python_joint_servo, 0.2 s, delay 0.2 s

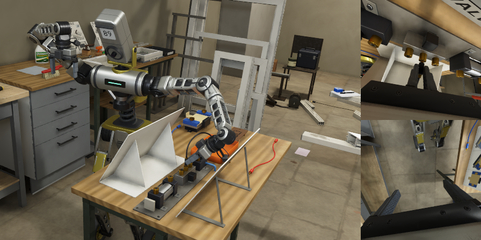R joints 153 43 -108 109 -40 102 -117, 297 -168 370, 0 0 -100, 0 100 0, 110. L joints -44 115 -4 60 -7 88 49, 363 498 101, 2 -70 -71, 100 4 -2, 13. Torso joints 410. Base. Camera 1771 897 865, -89 -28 -37, -33 94 7
right.servo_j([2.666, 0.751, -1.889, 1.895, -0.692, 1.775, -2.035])
right.gripper.move(0.110)
left.servo_j([-0.768, 2.002, -0.066, 1.056, -0.124, 1.538, 0.863])
left.gripper.move(0.013)
torso.move(0.410)
base.move(0.000, 0.000, 0.000)

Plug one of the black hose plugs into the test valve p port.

right.servo_j([2.665, 0.749, -1.889, 1.892, -0.692, 1.776, -2.035])
left.servo_j([-0.777, 2.001, -0.061, 1.054, -0.123, 1.536, 0.861])
left.gripper.move(0.000)
